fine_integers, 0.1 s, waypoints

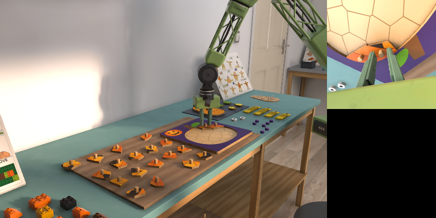R 701 -218 27, 0 1 -100, 100 -10 0, 25. Base. Camera 1290 1028 497, -29 -92 -28, -96 30 0
70114,-21758,2651,-23213,-21086,-36,2540,0,0,0

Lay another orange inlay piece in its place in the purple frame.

70748,-21019,4604,-23216,-21095,-31,2540,2,-7,3
